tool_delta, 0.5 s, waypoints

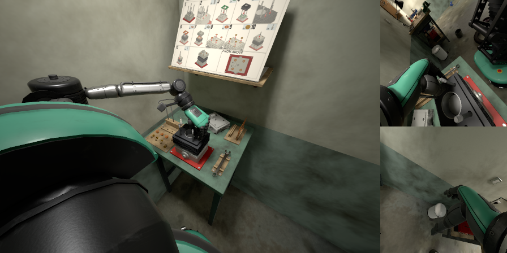R 561 150 -145, 0 100 0, 70 0 71, 96, tips 15 -12 123, 21 106 124, 4 106 125, -13 107 122, -28 104 102. L 20 401 379, 5 100 -1, -76 4 65, 0, tips 15 -37 125, 16 -55 126, 7 -44 66, -10 -42 58, -22 -40 53. Base. Head 45 39. Camera 553, -3 66 75, 100 4 0

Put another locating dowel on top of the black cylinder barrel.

R500500500 L500500495500500500501t501494498i501505498m500500501r500501501l501500501 B500500500 E500500
